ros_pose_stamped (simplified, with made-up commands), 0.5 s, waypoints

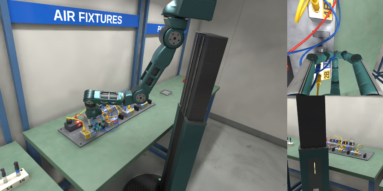R 430 -13 71, -28 3 -96, -40 90 14, 9, tips 0 -14 152, 8 5 150, -13 7 152. Base. Camera 277 910 730, -10 -91 -41, -99 5 12
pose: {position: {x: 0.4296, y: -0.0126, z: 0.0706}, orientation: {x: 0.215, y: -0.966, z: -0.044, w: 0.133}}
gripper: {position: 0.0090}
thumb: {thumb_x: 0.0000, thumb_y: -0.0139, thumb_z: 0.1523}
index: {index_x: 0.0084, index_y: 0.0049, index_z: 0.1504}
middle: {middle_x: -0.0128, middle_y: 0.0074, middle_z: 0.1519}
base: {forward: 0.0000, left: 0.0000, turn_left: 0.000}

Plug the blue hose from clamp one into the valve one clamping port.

pose: {position: {x: 0.4363, y: -0.0113, z: 0.0638}, orientation: {x: 0.213, y: -0.967, z: -0.043, w: 0.133}}
gripper: {position: 0.0000}
thumb: {thumb_x: 0.0000, thumb_y: -0.0109, thumb_z: 0.1511}
index: {index_x: 0.0094, index_y: 0.0048, index_z: 0.1504}
middle: {middle_x: -0.0100, middle_y: 0.0055, middle_z: 0.1510}
base: {forward: 0.0001, left: 0.0000, turn_left: 0.000}
